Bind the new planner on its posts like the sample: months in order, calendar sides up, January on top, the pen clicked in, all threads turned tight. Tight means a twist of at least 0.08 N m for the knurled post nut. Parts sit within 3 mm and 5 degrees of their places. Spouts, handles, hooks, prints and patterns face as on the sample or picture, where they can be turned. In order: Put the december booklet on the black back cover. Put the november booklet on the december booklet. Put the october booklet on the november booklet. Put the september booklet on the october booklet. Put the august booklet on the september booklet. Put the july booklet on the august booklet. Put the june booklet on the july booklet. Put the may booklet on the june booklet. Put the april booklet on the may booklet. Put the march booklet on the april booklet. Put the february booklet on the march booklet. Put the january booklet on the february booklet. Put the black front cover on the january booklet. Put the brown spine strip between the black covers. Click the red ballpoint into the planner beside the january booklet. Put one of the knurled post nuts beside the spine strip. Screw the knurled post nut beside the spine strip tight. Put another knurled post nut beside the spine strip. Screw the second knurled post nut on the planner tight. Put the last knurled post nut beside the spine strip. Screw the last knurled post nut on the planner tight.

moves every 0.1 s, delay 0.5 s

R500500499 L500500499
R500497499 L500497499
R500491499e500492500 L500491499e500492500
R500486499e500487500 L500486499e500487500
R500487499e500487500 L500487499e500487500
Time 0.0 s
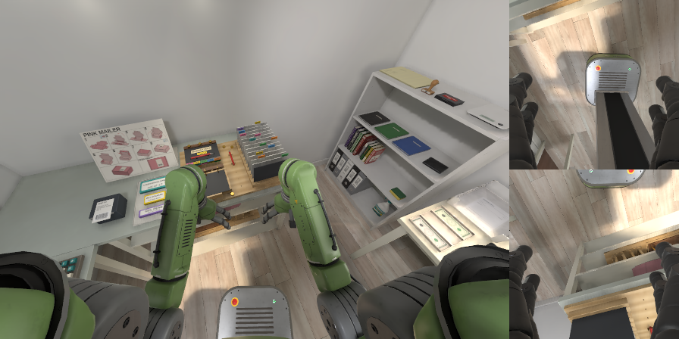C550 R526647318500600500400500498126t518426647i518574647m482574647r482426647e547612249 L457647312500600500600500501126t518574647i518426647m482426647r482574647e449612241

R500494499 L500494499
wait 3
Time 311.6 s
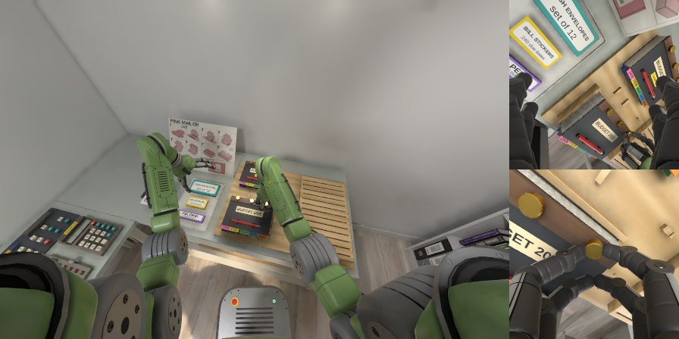C550 R514678344503599489596500527014t518485646i518516646m482506643r482493643e537620277 L437649365528593525571463560126t518574647i518426647m482426647r482574647e439623282

R496499506500561500500
R498499507500561500500
R499499507500560500500
R501499507500560500500
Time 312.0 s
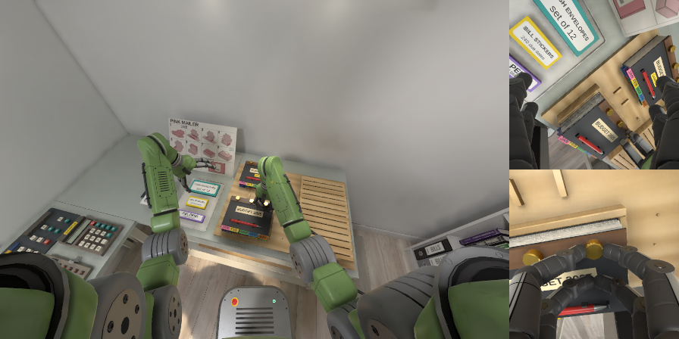C550 R510678344494599491582500443014t518485646i518516646m482506643r482493643e538625277 L437649365528593525571463560126t518574647i518426647m482426647r482574647e439623282

R503499507500561500500
R505499506500562500500
R506499505500561499500
R507499503500561499500t500509497r500501500
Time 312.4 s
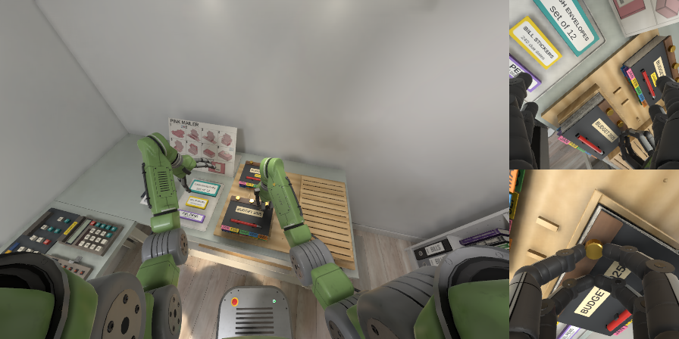C550 R508678347489599497519500402014t518485646i518516646m482506643r482493643e538629276 L437649365528593525571463560126t518574647i518426647m482426647r482574647e439623282

R508499502500561500500
R509499500500561500500
R509499499500560500500i500489496m500499500
R508499497500560500500t500508497m500500501r500500499
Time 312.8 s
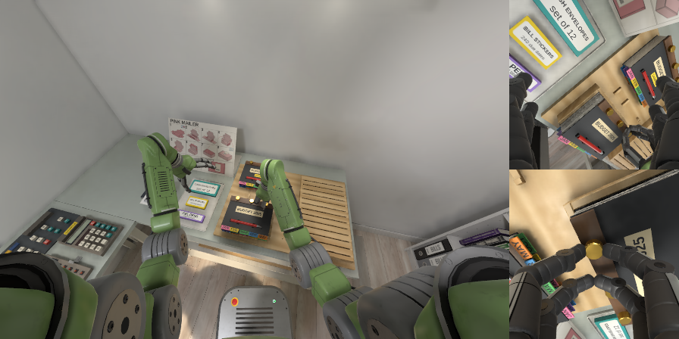C550 R509678351492599507428500430014t518485646i518516646m482506643r482493643e538633275 L437649365528593525571463560126t518574647i518426647m482426647r482574647e439623282

R508499495500561500500i500490497m500501501r500499500
R507499494500561499500t500507497i500491497m500501500
R505499492500561499500m500501500r500498501
R504499491500561500500i500492497m500502500
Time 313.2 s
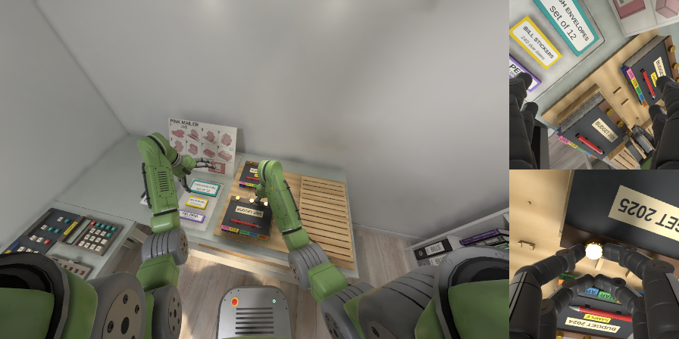C550 R512678352500599510400500500014t518485647i518516646m482506643r482492643e537634275 L437649365528593525571463560126t518574647i518426647m482426647r482574647e439623282

R503499491501559500500t500505498i500494497m500501500
R501499492500553500500t500502500i500498500m500499500r500501500
R500498494500541500500t500499500i500501500m500499500r500501499
R501498498500508500500t500499500m500501500r500499499
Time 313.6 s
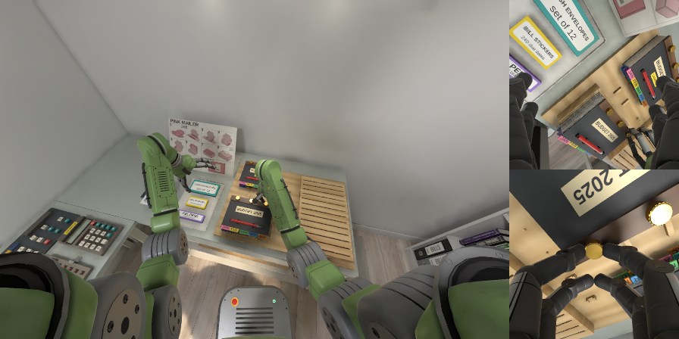C550 R516678350510599505445501584015t518485647i518516646m482507644r482492643e536635277 L437649365528593525571463560126t518574647i518426647m482426647r482574647e439623282

R501497503500475500500t500498500i500502500m500502500r500498500
R500497506500453500500t500498499i500503499m500503500r500496500
R499497506500443500500t500495499i500505500m500507501r500494501
R498498506500439500500i500503500m500509502r500492502
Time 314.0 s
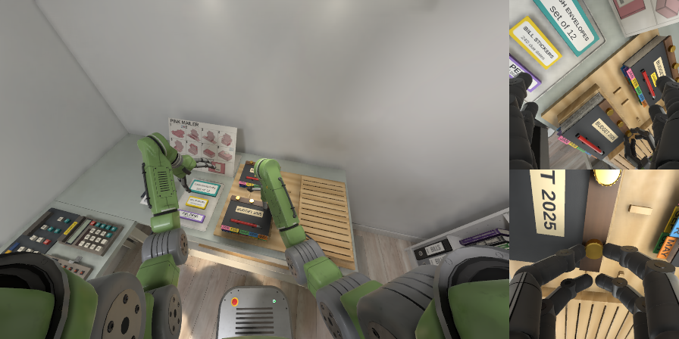C550 R517678347511599497523500597016t518484647i518516647m482508644r482491644e536635278 L437649365528593525571463560126t518574647i518426647m482426647r482574647e439623282

R497499506500438500500m500509502r500492503
R495500505500439501500t501500500m500507502
R494499504500439501500r500496501
R493499502500439500500m500503501r500498501
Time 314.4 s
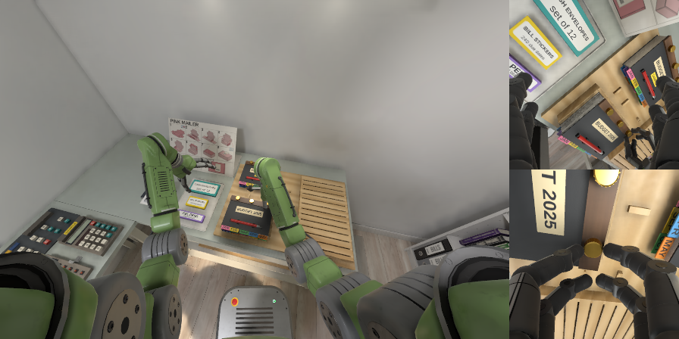C550 R517677349511599501485501599021t518481647i518519646m482510644r482489643e536634277 L437649365528593525571463560126t518574647i518426647m482426647r482574647e439623282

R492499501500438500500
R492500498500439500500
R493499496500439500500
R494499495500439500500
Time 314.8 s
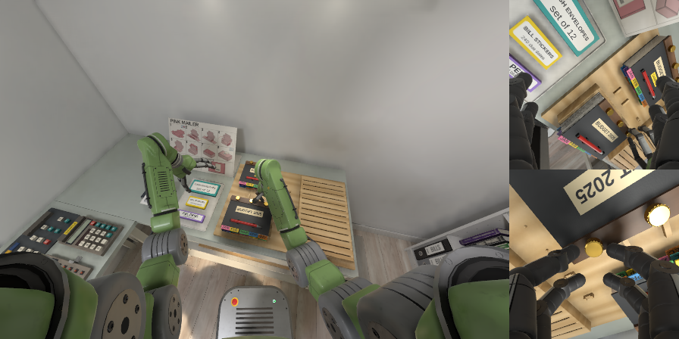C550 R515677351507599508419500559027t518478646i518521646m482519646r482481646e537634276 L437649365528593525571463560126t518574647i518426647m482426647r482574647e439623282

R494499493500439501500
R496500492500439501500
R497500491500438500500
R499500491500438500500e500488503 Le500501501
